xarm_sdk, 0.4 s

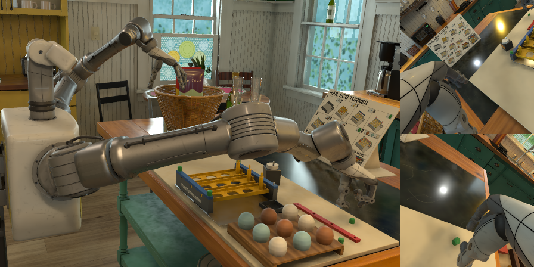R 824 -350 63, -1 0 -100, 97 -25 -1, 14, tips 16 30 122, 18 72 124, 7 47 80, -11 44 71. L 543 360 295, 0 0 -100, -94 34 0, 104, tips 9 10 133, 25 -112 135, 6 -113 135, -11 -113 131. Base. Camera -71 -1136 561, 44 86 -27, 89 -44 4
right.set_servo_cartesian([823.9, -349.7, 63.3, -179.2, 0.1, 75.4])
right.set_gripper_position(111)
right.move_thumb(16.3, 29.6, 121.9)
right.move_index(17.6, 71.9, 124.0)
right.move_middle(7.0, 46.8, 79.8)
right.move_ring(-10.6, 43.7, 71.4)
left.set_servo_cartesian([543.4, 360.1, 295.2, -180.0, -0.2, -109.7])
left.set_gripper_position(850)
left.move_thumb(8.8, 10.0, 133.1)
left.move_index(24.9, -112.4, 134.9)
left.move_middle(6.5, -112.6, 135.3)
left.move_ring(-11.3, -113.2, 131.3)
base.move(0.0, 0.0, 0.0)

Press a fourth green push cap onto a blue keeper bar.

right.set_servo_cartesian([826.7, -349.8, 63.4, -179.8, 0.1, 75.1])
right.set_gripper_position(109)
right.move_thumb(16.5, 29.8, 121.9)
right.move_index(17.6, 71.7, 124.0)
right.move_middle(7.0, 46.9, 80.0)
right.move_ring(-10.6, 43.7, 71.5)
left.set_servo_cartesian([542.9, 360.0, 295.7, -180.0, -0.2, -109.7])
